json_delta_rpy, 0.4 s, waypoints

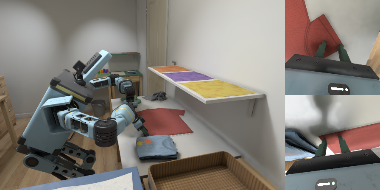R 549 -236 20, 58 -3 -82, 6 100 0, 38. L 494 59 14, 0 0 -100, -95 32 0, 39. Base. Camera 317 -1131 598, 21 92 -33, 97 -23 -1

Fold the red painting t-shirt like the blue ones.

{"right": {"position": {"x": 2.1, "y": -0.9, "z": -3.0}, "rotation": {"roll": 0.0, "pitch": 0.0, "yaw": -0.1}, "grip": 0.37}, "left": {"position": {"x": 0.0, "y": 0.2, "z": -3.6}, "rotation": {"roll": 0.1, "pitch": 0.1, "yaw": 0.0}, "grip": 0.35}}
